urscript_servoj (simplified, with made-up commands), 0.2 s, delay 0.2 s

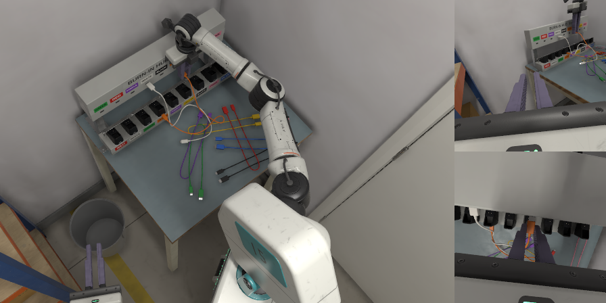R joints 72 63 -54 54 -110 98 15, 495 -608 953, 4 -3 -100, -49 -87 1, 16. L joints 44 57 -71 114 152 -4 85, 496 43 966, 51 -84 -17, -86 -51 -3, 16. Torso joints 376. Base. Camera 185 185 2254, 5 -40 -91, -93 -35 10
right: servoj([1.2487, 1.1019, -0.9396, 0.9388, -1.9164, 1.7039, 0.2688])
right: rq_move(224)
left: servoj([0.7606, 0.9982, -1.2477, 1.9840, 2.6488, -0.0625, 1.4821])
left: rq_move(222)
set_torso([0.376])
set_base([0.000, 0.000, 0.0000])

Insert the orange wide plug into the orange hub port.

right: servoj([1.2938, 1.0485, -0.9487, 0.8323, -1.9465, 1.6972, 0.2169])
right: rq_move(254)
set_base([0.000, 0.000, -0.0003])
